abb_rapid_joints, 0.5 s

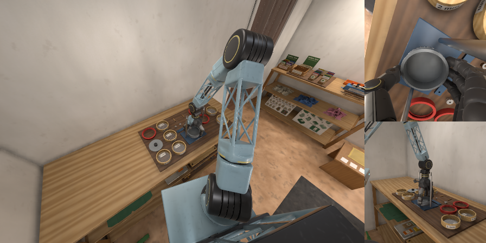R joints 28 39 21 121 -33 25 -25, 597 -101 57, 0 0 -100, 72 69 0, 105, tips 0 -67 176, 30 57 178, 0 62 178, -30 55 178. Torso joints 515. Head -17 48. Camera 15 180 884, 64 -20 -74, -29 -96 0
MoveAbsJ [28.1,39.2,21.0,121.2,-32.6,25.1,-25.3], vmax, fine, tool0;
g_MoveTo 105.2;
Set_thumb [0.0,-66.6,175.7];
Set_index [30.3,56.6,178.0];
Set_middle [0.0,61.9,177.6];
Set_ring [-30.3,54.6,178.2];
Set_torso [514.7];
Set_head [-17.0,48.0];

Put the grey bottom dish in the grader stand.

MoveAbsJ [27.8,39.1,20.8,121.2,-32.7,25.3,-25.1], vmax, fine, tool0;
g_MoveTo 110.0;
Set_thumb [0.0,-68.7,175.6];
Set_index [30.3,58.7,178.5];
Set_middle [0.0,64.3,178.0];
Set_ring [-30.3,57.4,178.1];
